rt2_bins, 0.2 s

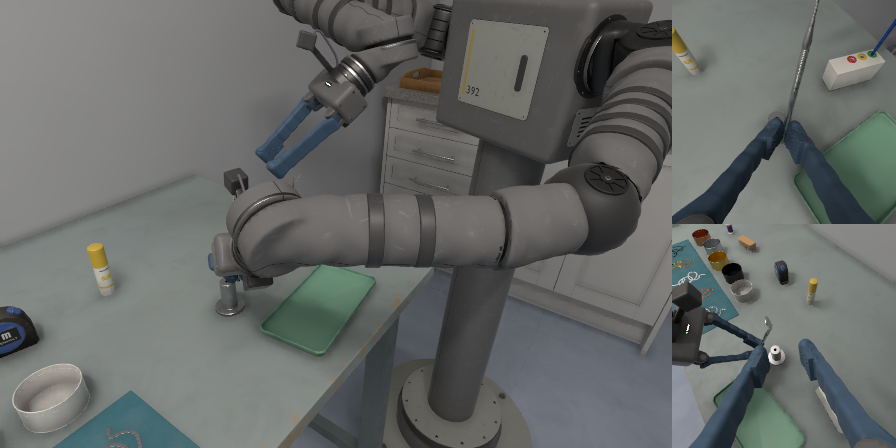R 574 -1 250, 75 -10 -66, -5 -99 9, 36. L 662 53 100, -3 -73 -68, -99 13 -10, 4. Camera 807 587 491, -45 -75 -49, -87 50 3

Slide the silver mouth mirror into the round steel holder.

0 141 136 124 134 112 113 181 131 118 129 104 138 136 255
